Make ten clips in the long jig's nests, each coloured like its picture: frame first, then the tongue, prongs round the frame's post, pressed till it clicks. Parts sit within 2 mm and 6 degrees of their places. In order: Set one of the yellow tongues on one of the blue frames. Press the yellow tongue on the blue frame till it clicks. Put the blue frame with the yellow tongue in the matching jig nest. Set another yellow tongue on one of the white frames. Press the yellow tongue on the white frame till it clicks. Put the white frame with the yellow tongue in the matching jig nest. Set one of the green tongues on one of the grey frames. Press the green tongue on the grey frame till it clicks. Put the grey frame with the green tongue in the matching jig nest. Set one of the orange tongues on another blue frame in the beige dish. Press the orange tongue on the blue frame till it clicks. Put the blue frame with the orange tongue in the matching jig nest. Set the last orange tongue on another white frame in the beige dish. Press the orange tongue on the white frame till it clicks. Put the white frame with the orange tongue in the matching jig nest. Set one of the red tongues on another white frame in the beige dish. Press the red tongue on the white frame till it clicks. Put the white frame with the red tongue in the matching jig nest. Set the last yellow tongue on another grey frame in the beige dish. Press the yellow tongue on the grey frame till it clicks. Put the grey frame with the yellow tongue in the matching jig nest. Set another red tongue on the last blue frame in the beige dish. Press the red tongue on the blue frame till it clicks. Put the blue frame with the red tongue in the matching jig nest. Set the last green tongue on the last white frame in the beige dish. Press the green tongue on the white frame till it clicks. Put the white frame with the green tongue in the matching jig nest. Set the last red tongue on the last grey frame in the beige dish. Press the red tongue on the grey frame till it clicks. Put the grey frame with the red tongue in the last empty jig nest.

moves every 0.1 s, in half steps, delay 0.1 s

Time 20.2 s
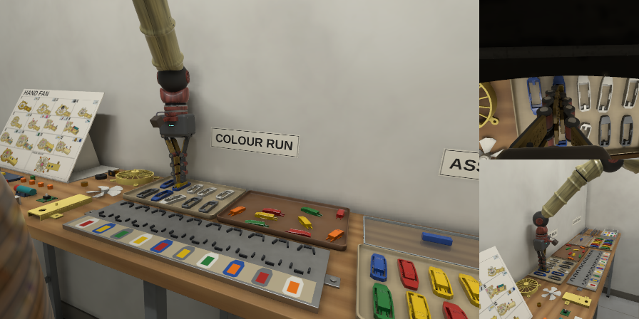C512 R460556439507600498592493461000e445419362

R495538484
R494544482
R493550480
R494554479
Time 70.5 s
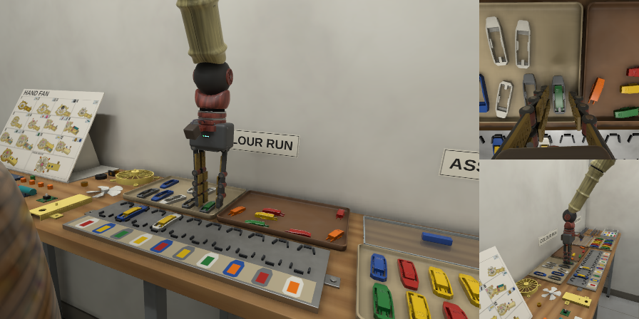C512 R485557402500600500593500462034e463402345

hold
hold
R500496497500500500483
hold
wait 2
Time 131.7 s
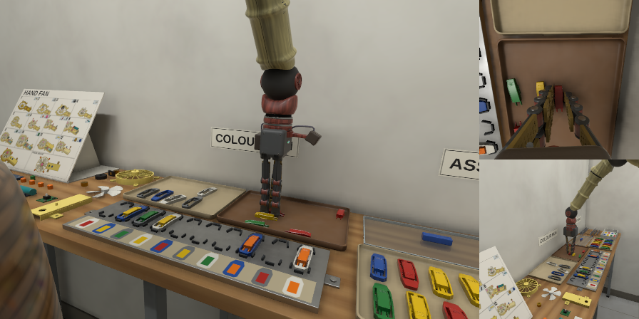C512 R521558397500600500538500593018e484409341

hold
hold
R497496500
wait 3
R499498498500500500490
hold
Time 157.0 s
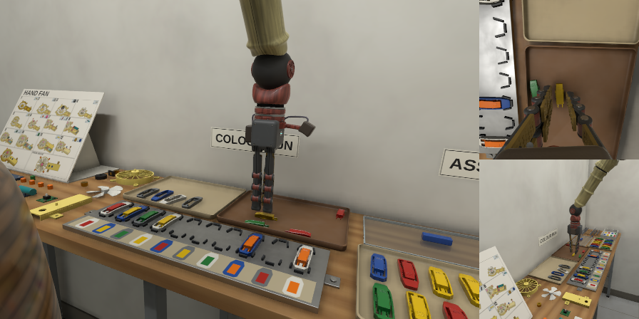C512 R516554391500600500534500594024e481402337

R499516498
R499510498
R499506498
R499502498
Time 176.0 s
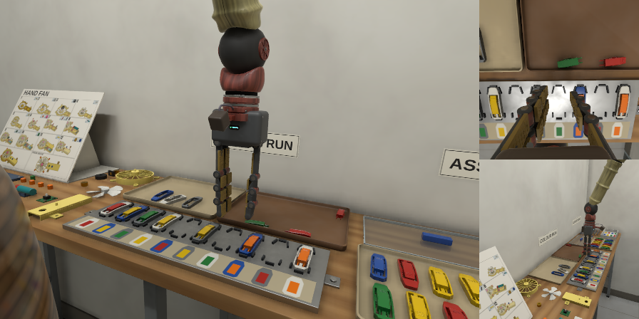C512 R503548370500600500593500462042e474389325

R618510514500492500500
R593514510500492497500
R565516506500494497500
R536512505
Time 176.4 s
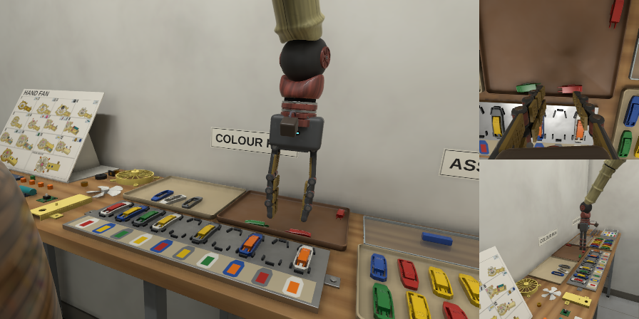C512 R530551373499600500595501468048e489399326

hold
R500498500
hold
hold
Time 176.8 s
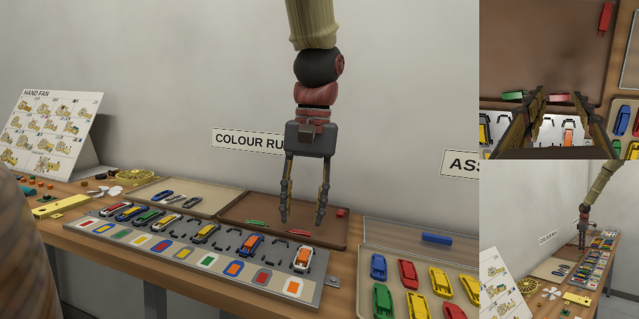C512 R533552374500600500595500469048e490400326

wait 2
R497496500
hold
R496496498
hold
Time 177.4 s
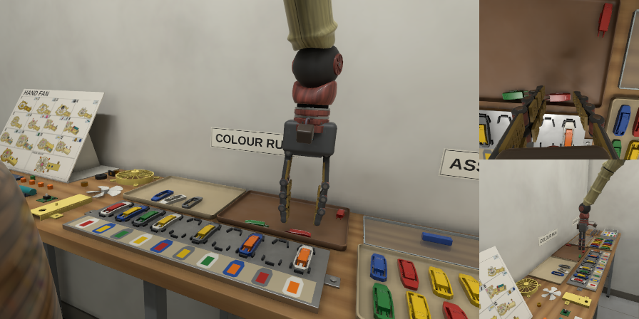C512 R533552374500600500595500469048e490400326

R497498500
hold
R500508500
R503516500
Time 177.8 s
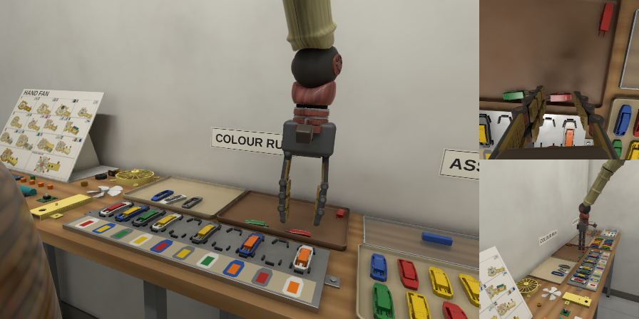C512 R532552374500600500595500469048e490400327

R503520500
R500514500
R498512497
R498506497
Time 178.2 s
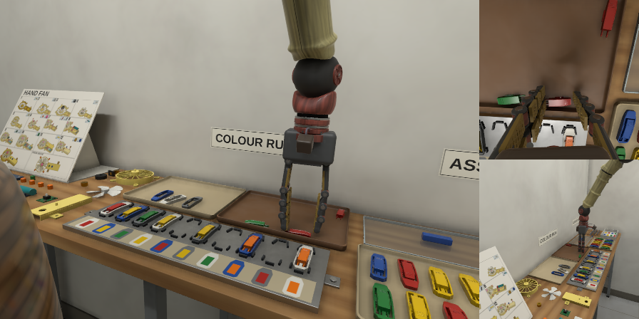C512 R533557375500600500595500469048e491403328

R499502498
hold
hold
R497496500500500500484
hold
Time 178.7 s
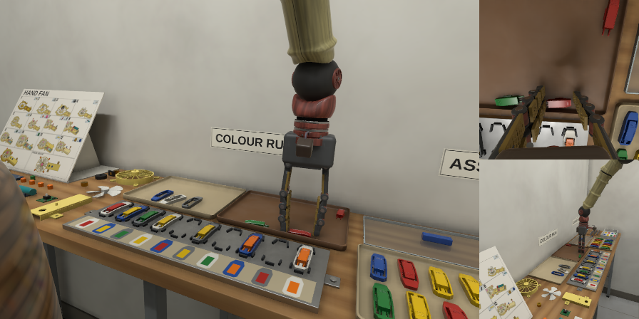C512 R533558374500600500595500469048e491404328

R499496498
hold
hold
hold
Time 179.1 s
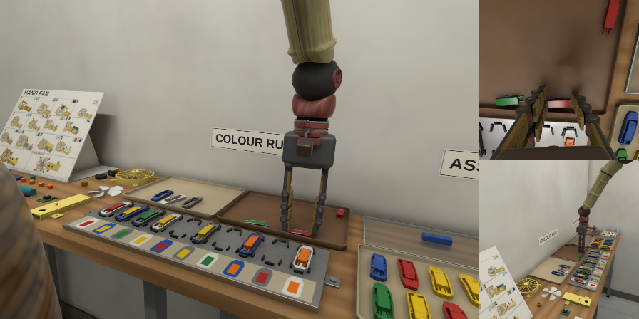C512 R533558374500600500595500469041e491404328

hold
hold
R497496500500500500490
hold
hold
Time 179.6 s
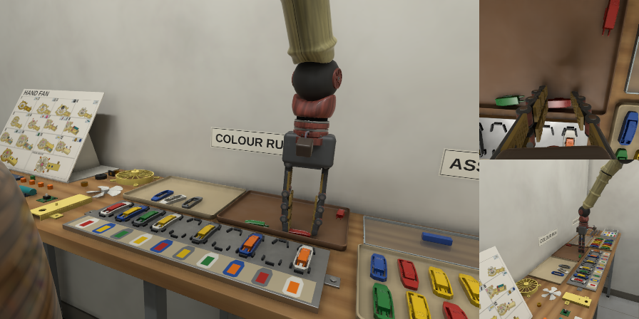C512 R533558375500600500595500469040e491404328

hold
hold
hold
hold
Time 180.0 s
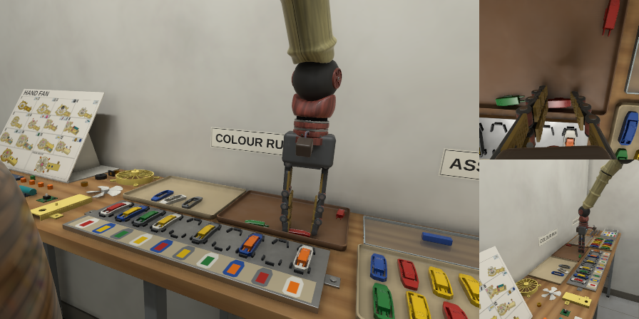C512 R533558375500600500595500469040e491404328

hold
R499484498
R500472500502498499500
R497472510502490499500
R492486516500480500500
R491498522498476501500
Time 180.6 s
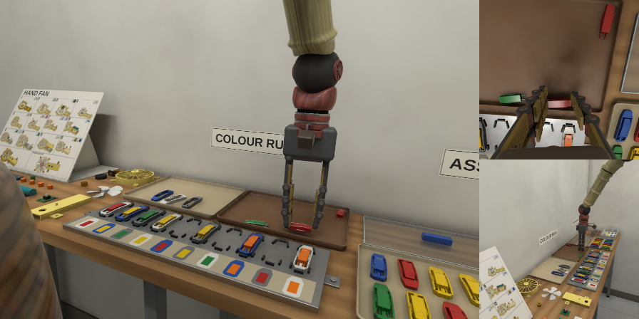C512 R533554376500600501596500474040e490402328

R492504523500478500500
R495510514500486500500
R498514504
R498512497
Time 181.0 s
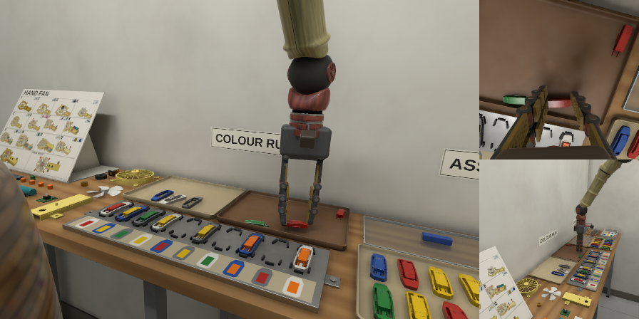C512 R532556380500600500599500486040e490404330

R498508497502500499510
R499502498502500499508
hold
hold
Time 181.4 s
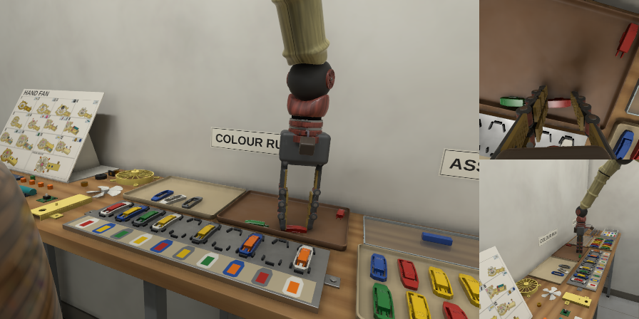C512 R532558379500600500599500486043e490405331

hold
hold
hold
hold
R499476498
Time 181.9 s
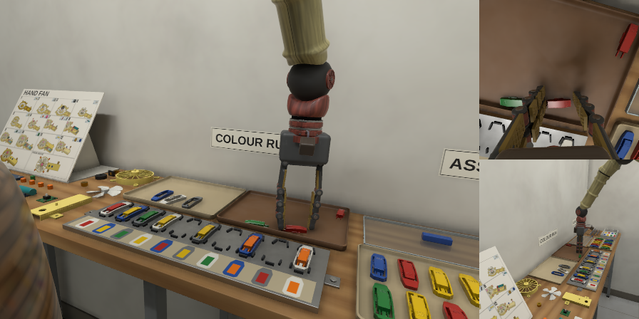C512 R532558380500600500599500486048e490405331

R499460498500502500477
R499464498500514500500
R496484495498532501500
R498496494500554500500
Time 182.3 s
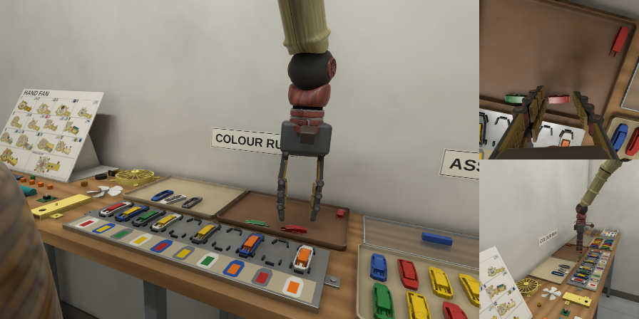C512 R532552379500600500598500480048e489402329

R499496496500574500500
R497496492500588500500
R497494492499596498500
R497494490499602498500
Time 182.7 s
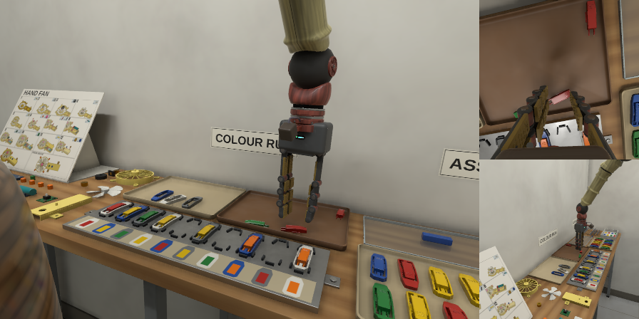C512 R532552378500600500573500432029e489401328

R497496492500602500500
R498498491500594500500
R497498492500580500500
R498498494500560500500
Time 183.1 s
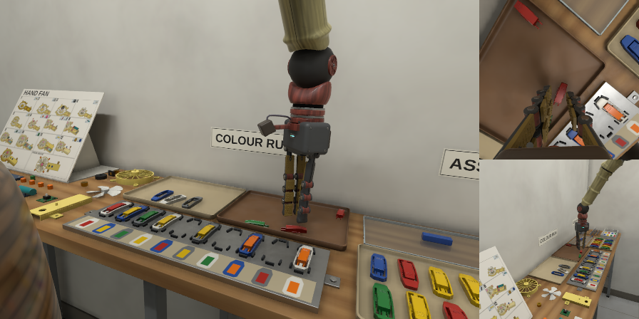C512 R532552377500600500512500401025e489401328

R498498497500542500500
R498498497500522500500
hold
hold
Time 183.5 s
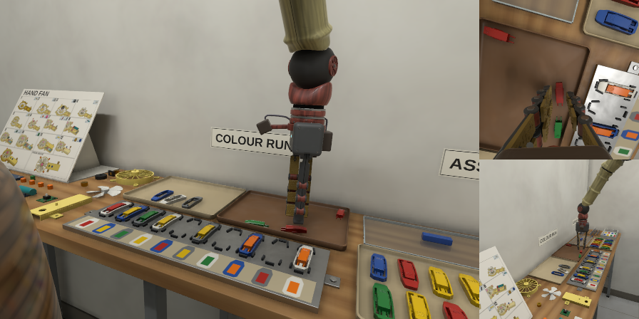C512 R531552376500600500487500401025e489401328

hold
R499506498
R499516496500498500500
R499520496
R499516498
